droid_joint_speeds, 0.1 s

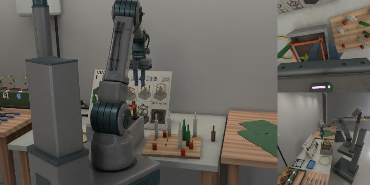R joints -24 24 14 91 -6 65 16, 491 291 1010, 0 1 -100, 38 -92 -1, 24. Torso joints 461. Base. Camera -651 -845 1367, 69 69 -24, 70 -71 -3

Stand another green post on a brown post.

[0.44, 0.10, -0.08, 0.21, 0.09, -0.30, -0.50, 0.79, 0.000, 0.000, 0.000, 0.00]
